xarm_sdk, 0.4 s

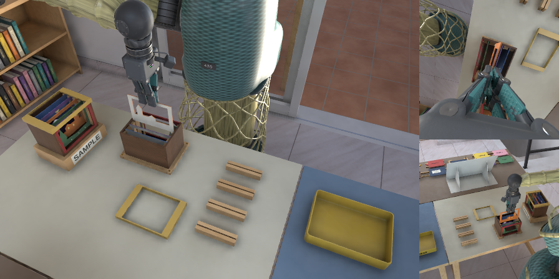R 572 -41 214, -1 0 -100, 100 -5 -1, 1. Camera 1184 362 804, -64 -23 -73, -34 94 0
arm.set_servo_cartesian([572.5, -40.9, 213.9, -179.5, 0.2, 87.2])
arm.set_gripper_position(9)

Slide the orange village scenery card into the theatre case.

arm.set_servo_cartesian([572.5, -41.2, 181.9, -179.6, 0.1, 87.2])
arm.set_gripper_position(0)
